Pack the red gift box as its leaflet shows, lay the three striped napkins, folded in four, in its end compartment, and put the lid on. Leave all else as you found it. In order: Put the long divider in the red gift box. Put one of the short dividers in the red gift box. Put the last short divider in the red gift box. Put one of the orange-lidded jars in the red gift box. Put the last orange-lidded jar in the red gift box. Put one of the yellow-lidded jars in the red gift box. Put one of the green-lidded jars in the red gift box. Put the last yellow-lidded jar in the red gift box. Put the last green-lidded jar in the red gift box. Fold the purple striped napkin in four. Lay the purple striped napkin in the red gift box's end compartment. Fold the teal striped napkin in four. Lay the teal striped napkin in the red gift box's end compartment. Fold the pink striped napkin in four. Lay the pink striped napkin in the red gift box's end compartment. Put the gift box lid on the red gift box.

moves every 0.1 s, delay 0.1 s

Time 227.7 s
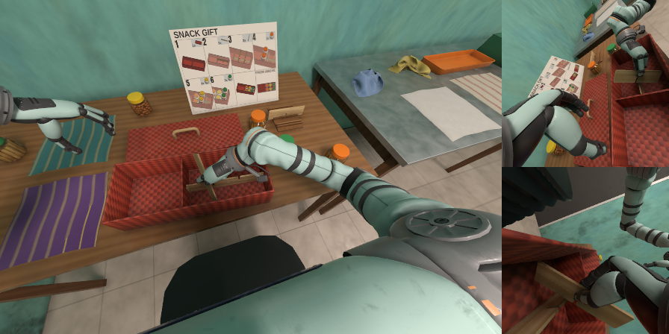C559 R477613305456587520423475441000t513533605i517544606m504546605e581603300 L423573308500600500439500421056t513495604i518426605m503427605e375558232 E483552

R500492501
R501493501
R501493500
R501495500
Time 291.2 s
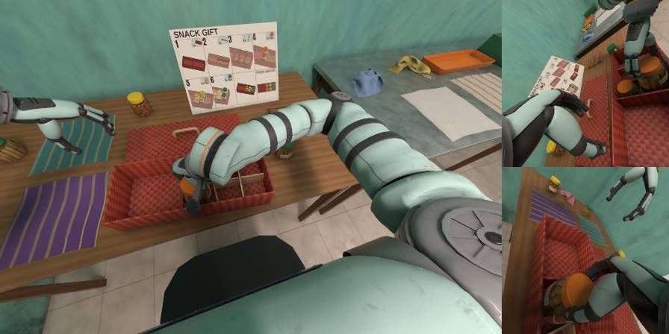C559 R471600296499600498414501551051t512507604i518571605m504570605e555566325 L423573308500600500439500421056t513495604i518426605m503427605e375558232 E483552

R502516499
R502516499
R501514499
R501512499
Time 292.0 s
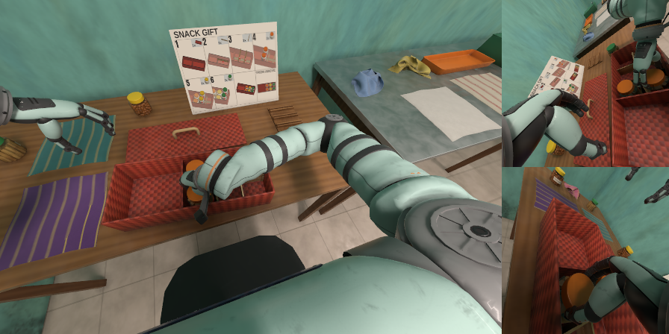C559 R471614296499600498414500551051t512507604i518571605m504570605e557577321 L423573308500600500439500421056t513495604i518426606m503427605e375558232 E483552

hold
R501499499
hold
hold
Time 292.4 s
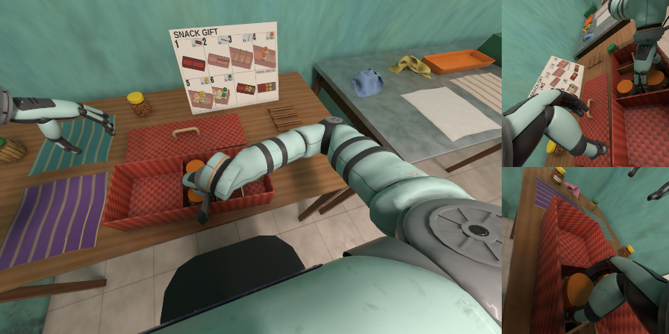C559 R471615296499600498414500551051t512507604i518571605m504570605e558578320 L423573308500600500439500421056t513495604i518426605m503427605e375558232 E483552

Rt501513499i500492500m500496500
Rt500505500i500497500m500499500
Rt500499500i500501500m500501500
Rt500499500i500501500m500501500
Rt500498500i500502500m500502500
Rt500498500i500502500m500502500
Rt500496500i500504500m500504500
Ri500503500
Rt500498500
hold
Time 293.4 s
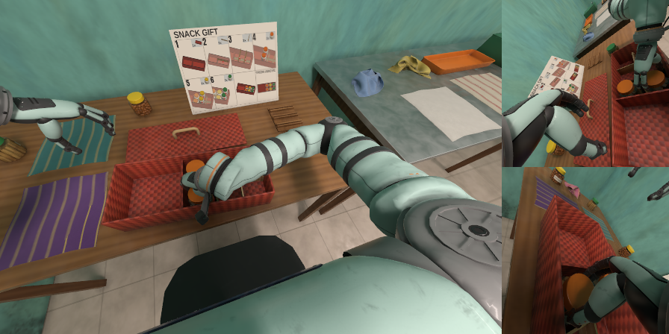C559 R471615296499600498414500551062t512502604i518576605m503576605e558578320 L423573308500600500439500421056t513495604i518426605m503427605e375558232 E483552

Rt500501500
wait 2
R501493499 L500497501500498500500t500505500i500495500m500495500
R501487499 L499496504500497500500t500510500i500490500m500490500
R501482499 L499495506501496500500
R501478500 L498494508501495500500
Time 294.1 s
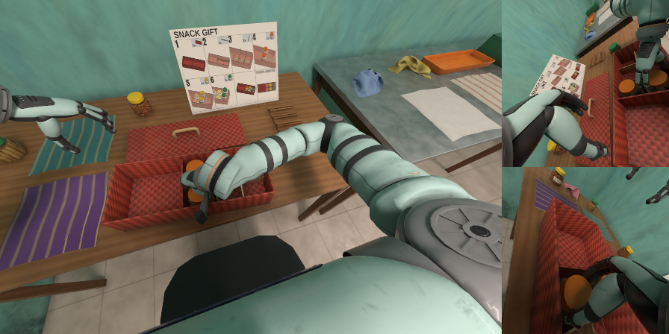C559 R471613296499600498414500551061t512502604i518576605m503576605e557577321 L423573309500600500441500419065t513499604i518421606m503422606e375558233 E483552

R502473500 L497493509501494500500
R503469501 L496492511502493500500
R507467506500501500500 L496491513503492500500
R512465511 L495490514502492500500
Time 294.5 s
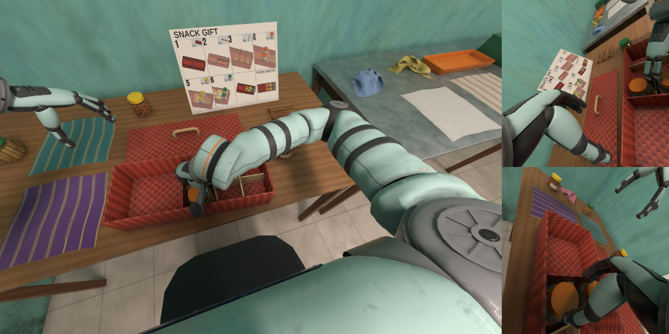C559 R472602296499600498414500551061t512502604i518576605m503576605e556568324 L421570313501600502449502414076t513505604i518416605m503417605e376557235 E483552

R517469518500502500500 L495490515502491500500
R522474523500503500500 L495490516503490500500
R525478526500504500500 L495489516503490500500
R526481528500504500500 L495489515503491500500
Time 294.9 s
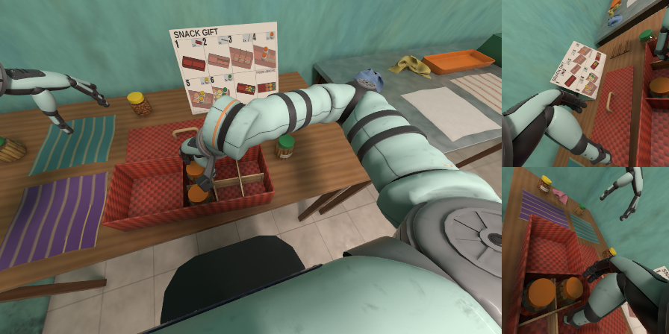C559 R479589304499600498415500553061t512502604i518576605m503576605e565557327 L418567321501600505461505408076t513505604i518416605m503417605e377555239 E483552

R526482528501504499500e533492496 L494490515503491500500
R526482528501504499500 L494490516502490500500
R526482528500503500500 L494490516502490500500
R526483528500503500500 L494489515503490500500
